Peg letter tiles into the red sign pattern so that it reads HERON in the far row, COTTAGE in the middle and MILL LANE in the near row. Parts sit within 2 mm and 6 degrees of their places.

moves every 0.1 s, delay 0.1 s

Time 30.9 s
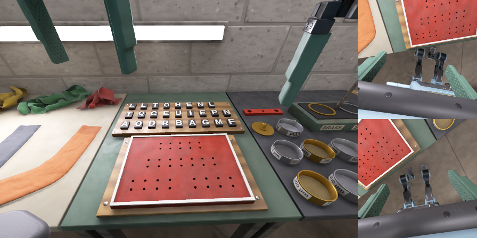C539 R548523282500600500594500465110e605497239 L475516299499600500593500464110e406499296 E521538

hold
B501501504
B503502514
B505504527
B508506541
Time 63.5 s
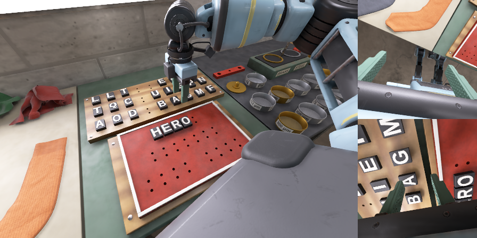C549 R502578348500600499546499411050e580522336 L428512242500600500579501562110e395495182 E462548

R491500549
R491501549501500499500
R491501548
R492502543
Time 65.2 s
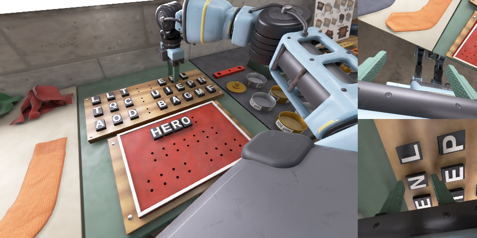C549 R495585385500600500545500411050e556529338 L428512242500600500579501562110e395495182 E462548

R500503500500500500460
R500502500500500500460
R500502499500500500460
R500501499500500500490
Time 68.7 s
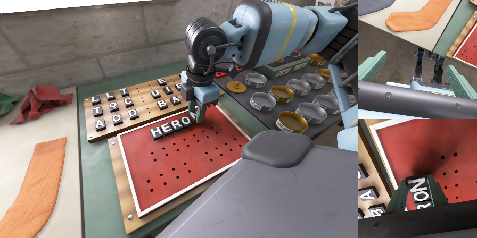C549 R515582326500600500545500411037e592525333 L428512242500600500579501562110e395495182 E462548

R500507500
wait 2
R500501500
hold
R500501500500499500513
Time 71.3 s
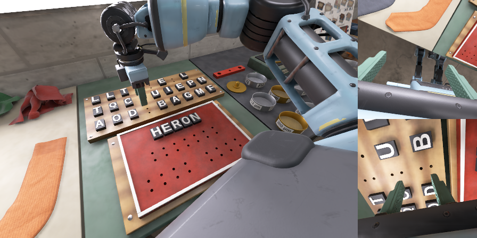C549 R469578342500600499546499411050e545520335 L428512242500600500579501562110e395495182 E462548

R476507510501501500500
R484508507
R492505504
R498502501
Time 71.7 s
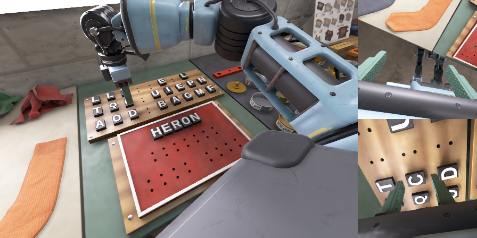C549 R457581346501600500545499411050e533524332 L428513242500600499579501562110e395495182 E462548

hold
hold
R500506500500499500500
R500511500
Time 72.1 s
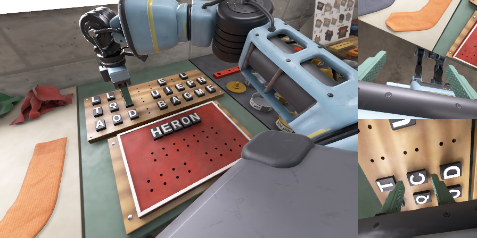C549 R456581346500600500545500411050e532524332 L428512242500600500579501562110e395495182 E462548

R501513500
R500510500
R500506500
R500503500500500500460
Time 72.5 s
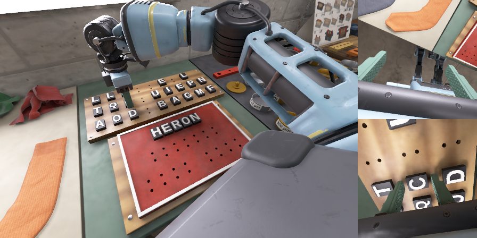C549 R457586346500600500546500411050e532526332 L428512242500600500579501562110e395495182 E462548

R500502500500500500460
R500502500500500500460
hold
hold
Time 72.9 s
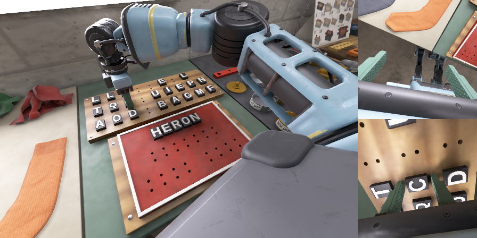C549 R456587346500600500546500411050e532527332 L428512242500600500579501562110e395495182 E462548

R500499500500500500460
R500497500
R500491500
R500485499
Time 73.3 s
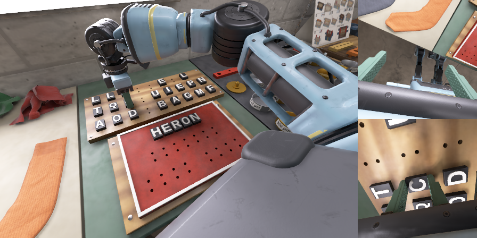C549 R457587346500600500546500411037e532527332 L428512242500600500579501562110e395495182 E462548

R503482494
R506482488
R512484478
R517487469
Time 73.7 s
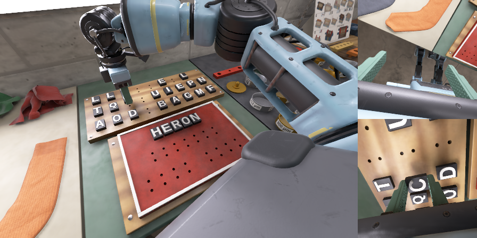C549 R458580344500600500546500411037e534523332 L428512242500600500579501562110e395495182 E462548

R522491459e524485503
R525496453
R527499450
R527499449
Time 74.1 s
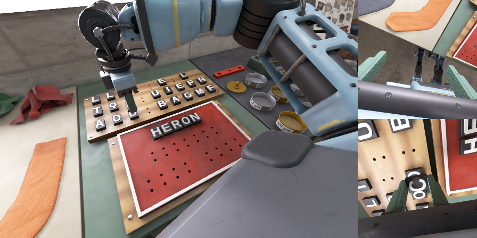C549 R466576330500600501546501411037e544517334 L428512242500600500579500562110e395495182 E462548

R527499449499501500500e516491500
R527500450e512491499
R524502455499500500500e508493499
R520505462e503495499
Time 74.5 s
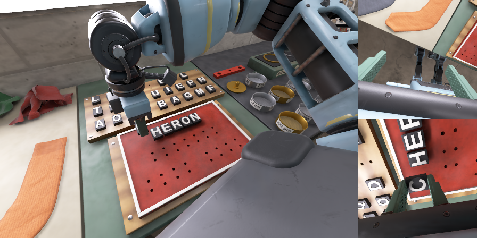C549 R479575306500600501545501411037e551514334 L428512242500600500579500562110e395495182 E462548

R515508472e500497499
R510509481
R505506491
R501502497499500500500
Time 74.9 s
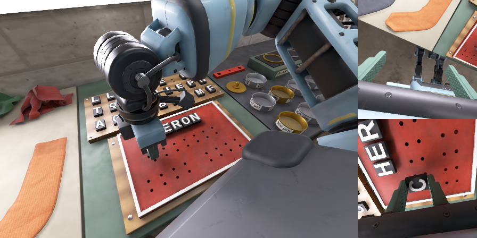C549 R486579294500600501545501411037e552512334 L428513242500600500579501562110e395495182 E462548

R500500500
hold
R500501500
R500504501
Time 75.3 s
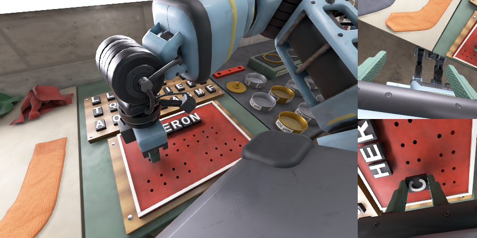C549 R487579293500600500545500411037e552513334 L428512242500600500579501562110e395495182 E462548

R501508501
R501509500
R500508500
R500508500
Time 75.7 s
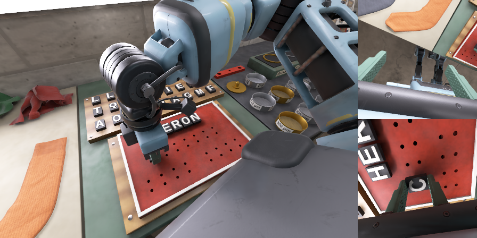C549 R487582293500600500545500411037e552514334 L428512242500600500579501562110e395495182 E462548

R500507500
R500504500
hold
hold
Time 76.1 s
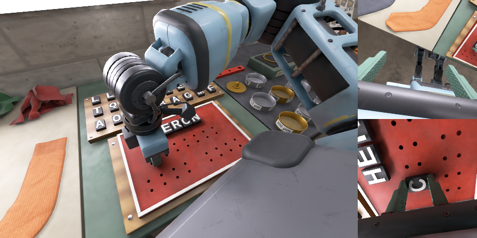C549 R487585293500600500545500411037e551516335 L428512242500600500579501562110e395495182 E462548

R500500500500500500513
R500499500
hold
R500497500
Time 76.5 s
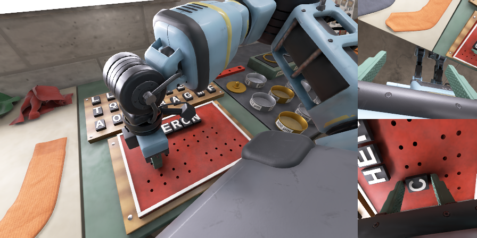C549 R487585293500600500545500411050e551516335 L428512242500600500579501562110e395495182 E462548

R500491500
R499486501
R495486504
R491489509
